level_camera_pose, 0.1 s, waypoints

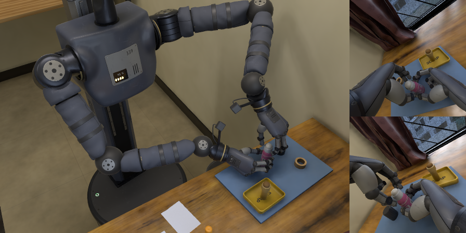R 264 859 720, 87 30 39, 40 0 -91, 26, tips 15 25 124, 23 65 125, 7 66 125, -10 43 56, -22 41 51. L 267 812 724, -1 100 0, -66 -1 75, 35, tips 15 -21 124, 24 -72 125, 7 -72 126, -10 -40 66, -21 -39 59. Base. Camera 914, -4 67 74, 100 5 0
R566715430587530539540500409026t500500500i500500500m500500500r500500500l500500500 L567703431499600500434499575035t500500500i500500500m500500500r500500500l500500500 B500500500

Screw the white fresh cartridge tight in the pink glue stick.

R566716430587531539541500409011t502536486i498480493m499484494r501499501l501499501 L567703430500600500400500495036t500501500m499500500
